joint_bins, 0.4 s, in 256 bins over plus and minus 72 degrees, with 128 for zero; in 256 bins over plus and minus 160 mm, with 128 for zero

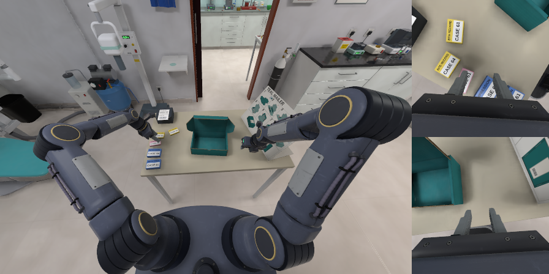R joints -8 31 -18 116 -3 13 -3, 481 -227 146, 34 11 -93, -5 -99 -14, 36. L joints 36 54 29 72 -27 52 -65, 587 311 109, 14 -33 -93, -87 -49 4, 53. Torso joints 583. Base. Head 0 52. Camera 49 1 790, 62 0 -78, 0 -100 0

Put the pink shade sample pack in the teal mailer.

128 128 128 128 128 128 128 84 131 149 132 91 123 152 84 123 128 128 128 128 128 128
